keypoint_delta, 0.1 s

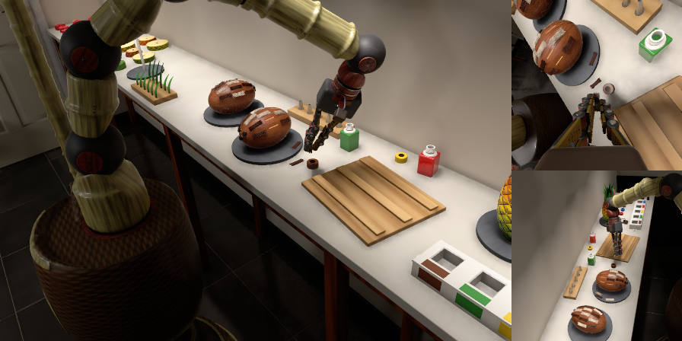R 89 563 951, -39 88 26, 90 42 -6, 11. Base. Camera 1510, -6 55 83, 99 11 0

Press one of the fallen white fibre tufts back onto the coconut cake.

R496503502494487521482488517 B500500500
